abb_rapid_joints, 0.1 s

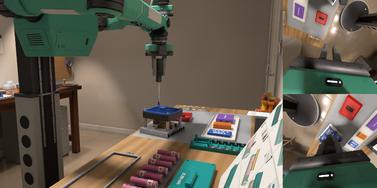R joints 85 3 -94 93 -95 85 139, 485 124 240, 0 1 -100, 74 68 0, 29. L joints 95 73 -71 127 106 -108 -16, 415 341 442, 0 -1 -100, -96 -27 0, 18. Torso joints 794. Base. Camera 877 -852 309, -43 89 -15, 90 44 -1
T_ROB_R: MoveAbsJ [85.1,2.6,-94.2,93.4,-95.1,85.4,138.6], vmax, fine, tool0;
T_ROB_R: g_MoveTo 28.8;
T_ROB_L: MoveAbsJ [94.8,72.5,-70.5,127.5,106.5,-107.5,-16.4], vmax, fine, tool0;
T_ROB_L: g_MoveTo 17.7;
Set_torso [794.3];
Set_base [0.0,0.0,0.0];

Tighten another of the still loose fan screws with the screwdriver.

T_ROB_R: MoveAbsJ [85.6,2.5,-93.8,93.1,-94.0,86.1,133.9], vmax, fine, tool0;
T_ROB_R: g_MoveTo 0.0;
